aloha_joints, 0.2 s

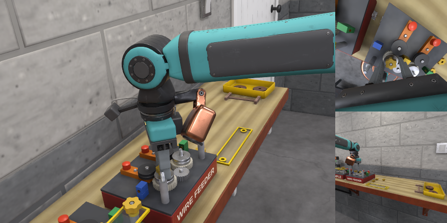R joints -6 -20 116 0 83 149, 449 44 976, 0 0 -100, 61 -80 0, 40. Camera 177 509 1350, 43 -80 -42, -90 -43 -9
[-0.111, -0.351, 2.029, 0.001, 1.457, 2.602, 0.36]

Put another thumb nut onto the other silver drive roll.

[-0.106, -0.350, 1.998, 0.001, 1.489, 2.527, 0.36]
